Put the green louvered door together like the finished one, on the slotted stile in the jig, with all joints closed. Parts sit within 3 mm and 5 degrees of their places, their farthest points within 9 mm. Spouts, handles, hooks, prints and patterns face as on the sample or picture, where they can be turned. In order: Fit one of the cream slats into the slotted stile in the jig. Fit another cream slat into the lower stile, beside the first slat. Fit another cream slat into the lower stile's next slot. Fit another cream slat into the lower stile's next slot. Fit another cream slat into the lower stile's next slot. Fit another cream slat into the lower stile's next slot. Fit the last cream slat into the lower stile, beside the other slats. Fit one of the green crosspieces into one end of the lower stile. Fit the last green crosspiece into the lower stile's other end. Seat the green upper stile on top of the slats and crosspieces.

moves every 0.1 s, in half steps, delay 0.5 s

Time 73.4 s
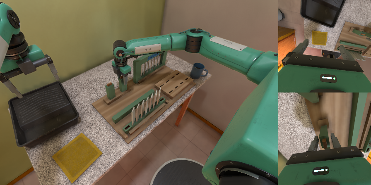C549 R481654409500600499569500427033e574589416 L419594336500600500570500571110e442559248

R504454498
R514436497
R534440490
R560458485
R587480480500500500500
R601496477
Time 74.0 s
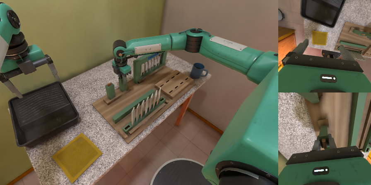C549 R481653409500600499569499427025e574588416 L419594336500600500570500571110e442559248

R605500475
R605500473
R605502473
R604502471e583494520
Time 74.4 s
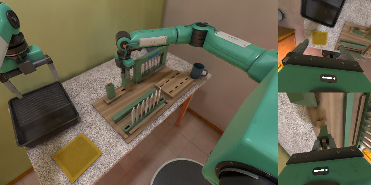C549 R488641407500600500569500427025e581582420 L419594336500600500570500571110e442559248

R602502470e581494516
R595502463
R579504451
R556510449
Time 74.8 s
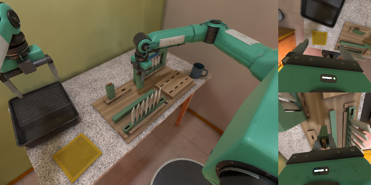C549 R510640402499600500569501427025e600582428 L419594336500600500570500571110e442559248

R533516459
R516516474
hold
hold
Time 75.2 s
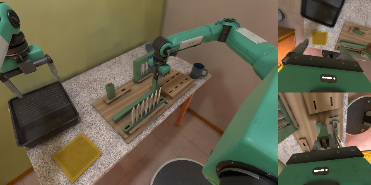C549 R532641395499600500569500427025e618581431 L419594336500600500570500571110e442559248

R501498499
hold
hold
R500502500
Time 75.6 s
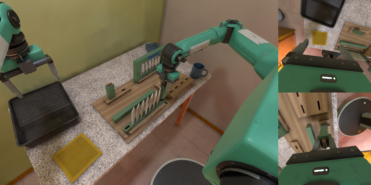C549 R540644386500600500569500427025e621584432 L419594336500600500570500571110e442559249

R499506499
R499510499
R501512499
R503516500
R503518500
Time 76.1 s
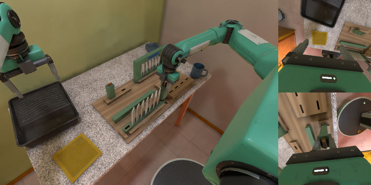C549 R540644386500600500569500427025e621584432 L419594336500600500570500571110e442559249

R503520500
R503522500
R503522500
R503526500
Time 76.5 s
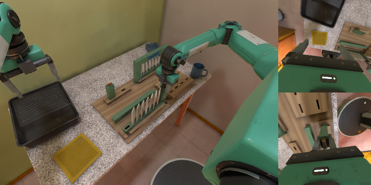C549 R539647386500600499569500427025e621585432 L419594336500600500570500571110e442559249

hold
hold
R503514500
R503504500500502500515
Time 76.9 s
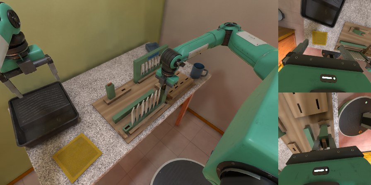C549 R540650386500600500569500427025e621587431 L419594336500600500570500571110e442559249

R503502500
R503500500500500500500
hold
R503490497
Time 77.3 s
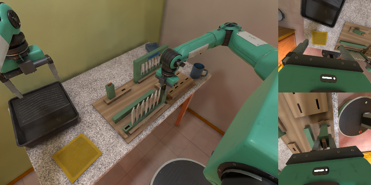C549 R540650386500600500569500427025e621587431 L419594336500600500570500571110e442559249

R501470499
R500446500e496468502
R500432500
R493432499500500500510
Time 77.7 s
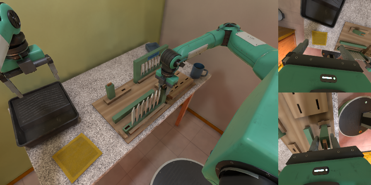C549 R540650386500600499568500427040e621587431 L419594336500600500570500571110e442559249

R465452503
R432474505
R412490506500498500500
R404498506
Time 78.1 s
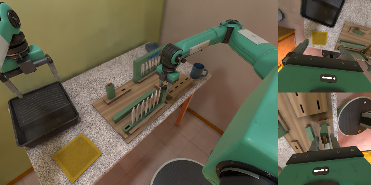C549 R539642386500600500568500427040e621583432 L419594336500600500570500571110e442559249

R403504507
R404504509
R404504509501498501500
R403502507
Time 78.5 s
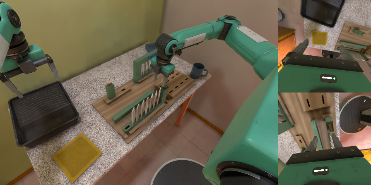C549 R529633387500600499569500427050e614578431 L419594336500600500570500571110e442559249

R403504507
R403504507
R401504509
R404504509501498501500
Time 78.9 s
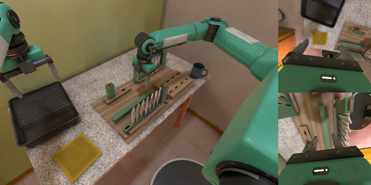C549 R507634389500600499569499428050e595579427 L419594336500600500570500571110e442559249

R413508508
R425516507
R451532506
R473546505
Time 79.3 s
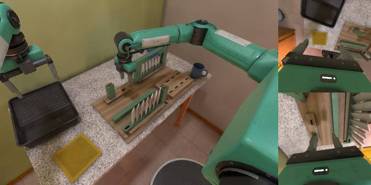C549 R485635391501600499570499428050e577579418 L419594336500600500570500571110e442559248

R492554503500500503500
R500554503
R504548501
R501538499
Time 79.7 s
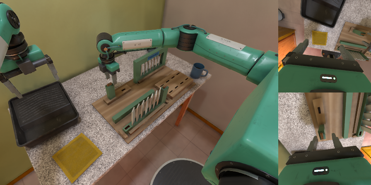C549 R467638392501600499570499429050e560580406 L419594336500600500570500571110e442559248

R503522497
hold
hold
hold
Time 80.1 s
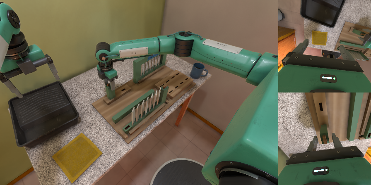C549 R464649393500600499570499429050e557586403 L419594336500600500570500571110e442559248

hold
hold
R504496501
hold
hold
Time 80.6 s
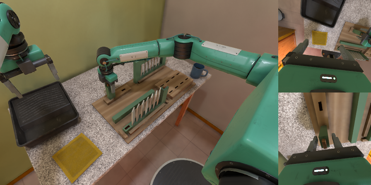C549 R464654393500600500570500429050e557589402 L419594336500600500570500571110e442559248

hold
R503498500500500500460
R503498500500500500460
R503498500500500500463
hold
R504482498
R504456498
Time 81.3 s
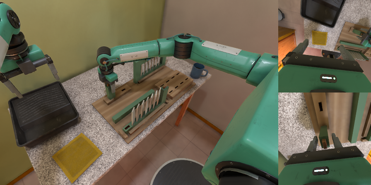C549 R464654393500600500570500429050e557589402 L419594336500600500570500571110e442559248

R505438491
R513438474
R521454451
R530480427
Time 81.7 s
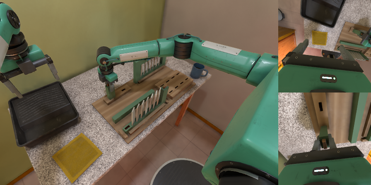C549 R464654393500600500570500429025e557589402 L419594336500600500570500571110e442559248

R537494411500502500500
R538500407
R538500407
R538500407
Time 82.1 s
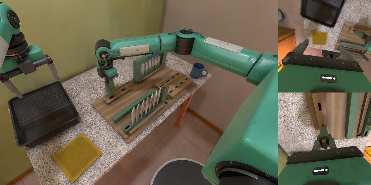C549 R465644391500600500570500429025e558583404 L419594336500600500570500571110e442559248

R538500407499502499500
R540500408e483498484
R547502418500502500500
R553502432
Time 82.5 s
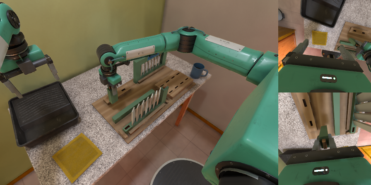C549 R472640372499600500569500428025e560582405 L419594336500600500570500571110e442559248

R552508450
R540514472
R525514488
R513506495
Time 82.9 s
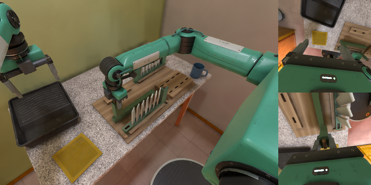C549 R480641351500600500569500427025e558582403 L419594336500600500570500571110e442559248

hold
hold
R500502500
R500506500
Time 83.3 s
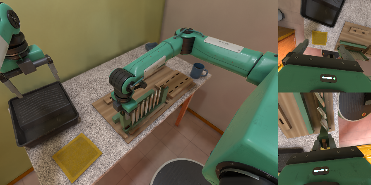C549 R490643340500600500568500427025e558583404 L419594336500600500570500571110e442559249

R500510500
R501512501
R503514500
R503516500
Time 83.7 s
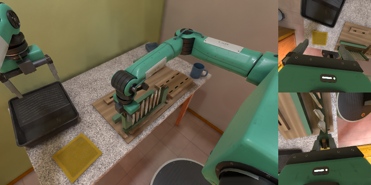C549 R491644339500600500568500427025e558584404 L419594336500600500570500571110e442559249

R503520500
R503524500
R503524500
R504526501
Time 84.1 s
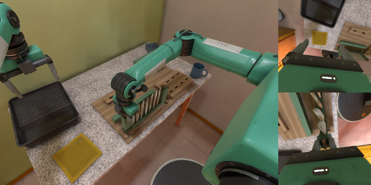C549 R491647339500600500568500427025e558585403 L419594336500600500570500571110e442559249

hold
hold
hold
hold
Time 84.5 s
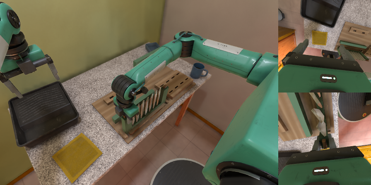C549 R491649339500600500568500427025e558587403 L419594336500600500570500571110e442559249

R503514500
R503504500500500500515
R503500500
hold
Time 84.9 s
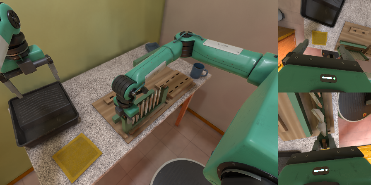C549 R491649339500600500568500427025e558587403 L419594336500600500570500571110e442559249

hold
R506492500
R504470501
R501446501
R501432501
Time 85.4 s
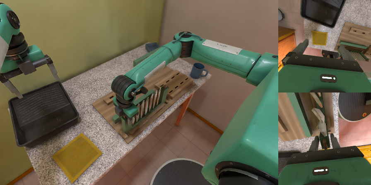C549 R490650339500600499568499427040e558587403 L418595336500600500570500571110e442559249

R506432508500500500524
R512452536
R518474566
R523488587
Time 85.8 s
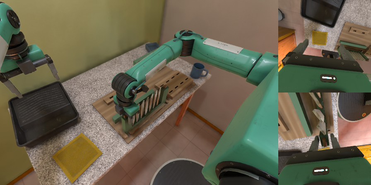C549 R491647339500600500568500427040e558586404 L419594336500600500570500571110e442559248

R526496593
R526502593
R524506591
R522524584
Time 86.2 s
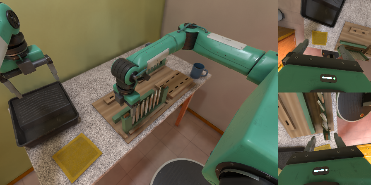C549 R492634345500600500568500427064e561579406 L419594336500600500570500571110e442559249

R519546570
R513568545
R506582520
R504582504
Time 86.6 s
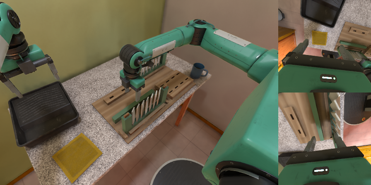C549 R497633365500600499568500427064e573578416 L419594336500600500570500571110e442559249

R503574500
R501558499
R503542500
R503520500
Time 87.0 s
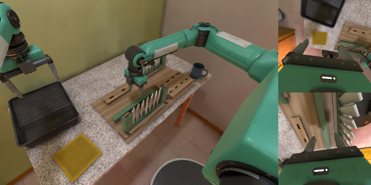C549 R500645378500600499568500427064e583583421 L419594336500600500570500571110e442559248

hold
R501498499
hold
hold
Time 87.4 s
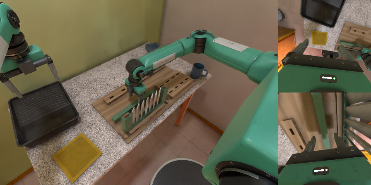C549 R500660379500600500568500427064e583592420 L419594336500600500570500571110e442559248

R503498500
R503508500
R503524500
R503536500
R501540501
R503536500
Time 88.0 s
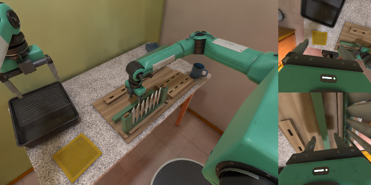C549 R500662379500600500568500427064e583594420 L419594336500600500570500571110e442559248

R503528500
R501518499
R503508500
R503500500
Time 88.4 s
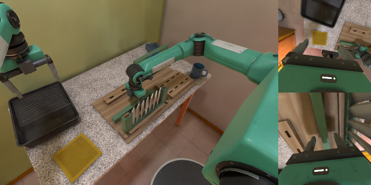C549 R500667379500600500568500427064e583596420 L419594336500600500570500571110e442559248

hold
R503498500500498500460
R503498500500498500460
R501498501500500500460
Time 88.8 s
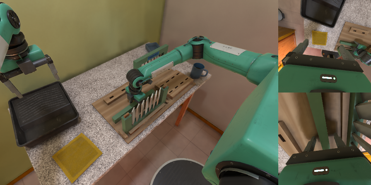C549 R500674379500600500568500427064e583600419 L419594336500600500570500571110e442559248

R501498501500500500462
hold
hold
R503480500
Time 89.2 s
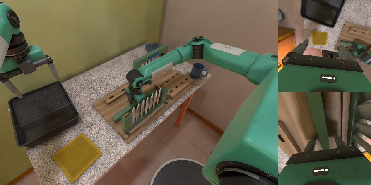C549 R500674379500600500569500427060e583600419 L419594336500600500570500571110e442559248

R503450500
R501424499
R503408500
R503402500
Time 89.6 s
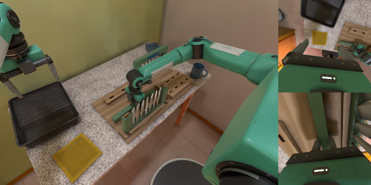C549 R500674379500600500569500428026e583600419 L419594336500600500570500571110e442559248

R501400499
R504404498e499450504
R508404494e502450504
R523418478e504458504
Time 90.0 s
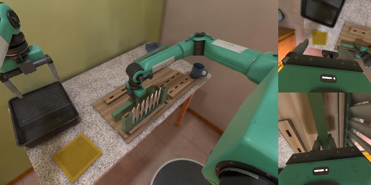C549 R500663379500600500569500428026e583595420 L419594336500600500570500571110e442559248

R543446458
R555472445
R556490443
R548508452
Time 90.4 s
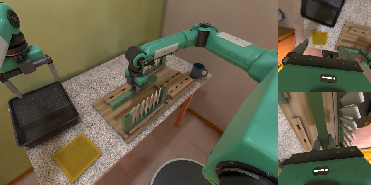C549 R500644379500600500569500428026e583584422 L419594336500600500570500571110e442559248

R531518466
R518514481
hold
R504500498
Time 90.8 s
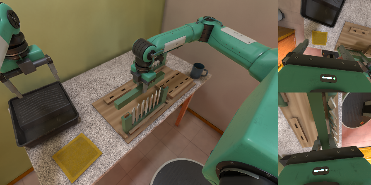C549 R508631371500600500569500428026e586577423 L419594336500600500570500571110e442559248

R503498500
hold
R501500501500502500500
R501504501
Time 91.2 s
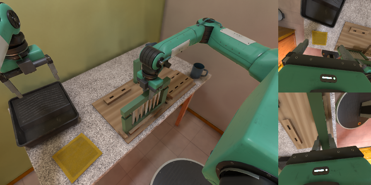C549 R515634362500600500569500428026e586579423 L419594336500600500570500571110e442559248

R503508500
R503508500
R503508500
R503510500
R503508500
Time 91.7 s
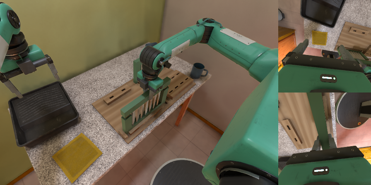C549 R515634363500600499569499427026e586579423 L419594336500600500570500571110e442559248

hold
hold
R504510501
R504518501
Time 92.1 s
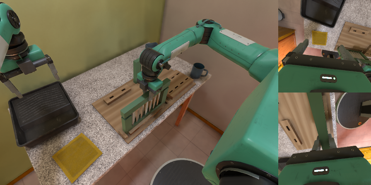C549 R515636363500600499568499427026e586581423 L419594336500600500570500571110e442559248

R504522501
R506522503
R506528503
R506532503
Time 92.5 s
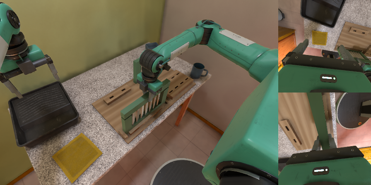C549 R515637363500600499568499427026e586581423 L419594336500600500570500571110e442559248

hold
R506534503
hold
hold
